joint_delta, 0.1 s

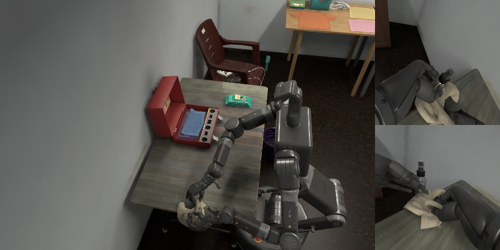R joints 71 -14 -93 66 26 -46 75, 471 301 749, 2 34 -94, 86 48 19, 0, tips 19 40 124, 22 55 127, 4 46 124, -12 47 121, -27 85 110. L joints -12 44 8 117 19 -46 127, 477 396 767, 77 -49 -41, -33 -85 41, 27, tips 8 -26 124, 20 -66 125, 4 -69 126, -13 -67 122, -27 -64 109. Torso joints 214. Base. Camera 248 1166 2257, 19 -68 -71, -97 -23 -4

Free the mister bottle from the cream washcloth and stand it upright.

R501511500508502497498500t502540475i495468484m502489493r500500500 L501499498498497500499485t504458481i500523491m501515495r500502499l500499500 B500500500
